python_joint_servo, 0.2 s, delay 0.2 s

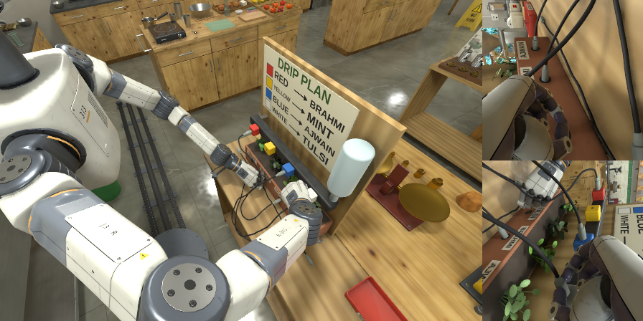R joints 93 56 -126 84 -13 28 35, 615 -272 241, 63 12 -77, -18 98 1, 2, tips 19 35 106, 18 59 108, 7 45 63, -10 43 55, -22 42 51. L joints 39 17 -81 72 -7 -21 0, 577 -36 50, 73 7 -68, -10 100 -1, 0, tips 17 -42 107, 19 -51 108, 7 -45 63, -10 -43 56, -22 -42 51. Torso joints 924. Base. Camera 342 -554 885, 18 61 -77, 94 -34 -5
right.servo_j([1.624, 0.971, -2.205, 1.470, -0.221, 0.485, 0.611])
right.gripper.move(0.002)
right.move_thumb(0.019, 0.035, 0.106)
right.move_index(0.018, 0.059, 0.108)
right.move_middle(0.007, 0.045, 0.063)
right.move_ring(-0.010, 0.043, 0.055)
right.move_little(-0.022, 0.042, 0.051)
left.servo_j([0.677, 0.296, -1.422, 1.263, -0.123, -0.373, -0.002])
left.gripper.move(0.000)
left.move_thumb(0.017, -0.042, 0.107)
left.move_index(0.019, -0.051, 0.108)
left.move_middle(0.007, -0.045, 0.063)
left.move_ring(-0.010, -0.043, 0.056)
left.move_little(-0.022, -0.042, 0.051)
torso.move(0.924)
base.move(0.000, 0.000, 0.000)

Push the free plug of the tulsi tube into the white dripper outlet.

right.servo_j([1.612, 0.939, -2.192, 1.417, -0.210, 0.505, 0.613])
right.gripper.move(0.000)
right.move_thumb(0.021, 0.061, 0.087)
right.move_index(0.025, 0.031, 0.087)
right.move_ring(-0.010, 0.044, 0.055)
right.move_little(-0.021, 0.041, 0.051)
left.servo_j([0.683, 0.290, -1.426, 1.247, -0.115, -0.363, -0.002])
left.move_thumb(0.021, -0.061, 0.093)
left.move_index(0.024, -0.033, 0.094)
left.move_middle(0.007, -0.044, 0.064)
